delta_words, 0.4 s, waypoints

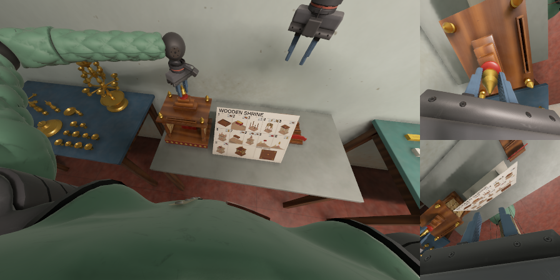R 283 258 469, 0 100 0, 85 0 -52, 36. L -135 476 563, 0 100 0, -65 0 -76, 31. Base. Head 9 59. Camera 1588, 0 86 51, 100 0 0

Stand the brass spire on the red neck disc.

R right 0 L right 0 cw 52 close 30 B500500500
